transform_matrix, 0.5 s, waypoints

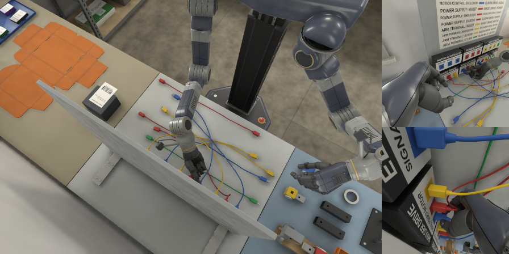R 597 90 75, 60 80 -5, -8 0 -100, 0, tips 12 38 123, 16 60 125, 7 45 62, -10 43 56, -22 42 51. L 424 356 271, -3 -61 -79, -95 26 -17, 12, tips 14 -28 124, 15 -66 126, 6 -43 74, -10 -40 66, -22 -39 60. Base. Camera 739 180 1056, -31 -23 -92, -54 84 -3
right matrix: 0.794 -0.077 0.604 0.597 -0.605 0.002 0.796 0.090 -0.063 -0.997 -0.046 0.075; gripper: 0.000; thumb: 0.012 0.038 0.123; index: 0.016 0.060 0.125; middle: 0.007 0.045 0.062; ring: -0.010 0.043 0.056; little: -0.022 0.042 0.051
left matrix: -0.310 -0.951 -0.026 0.424 -0.745 0.259 -0.615 0.356 0.591 -0.171 -0.788 0.271; gripper: 0.012; thumb: 0.014 -0.028 0.124; index: 0.015 -0.066 0.126; middle: 0.006 -0.043 0.074; ring: -0.010 -0.040 0.066; little: -0.022 -0.039 0.060
base: 0.000 0.000 0.000

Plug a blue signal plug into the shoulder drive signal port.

right matrix: 0.792 -0.066 0.607 0.596 -0.609 0.004 0.794 0.090 -0.055 -0.998 -0.037 0.073; gripper: 0.014; thumb: 0.016 0.026 0.124; index: 0.015 0.067 0.125; middle: 0.006 0.043 0.074; ring: -0.010 0.041 0.065; little: -0.021 0.040 0.056
left matrix: -0.309 -0.951 -0.026 0.424 -0.745 0.259 -0.615 0.356 0.591 -0.171 -0.788 0.271; gripper: 0.011; thumb: 0.014 -0.027 0.124; little: -0.021 -0.039 0.059
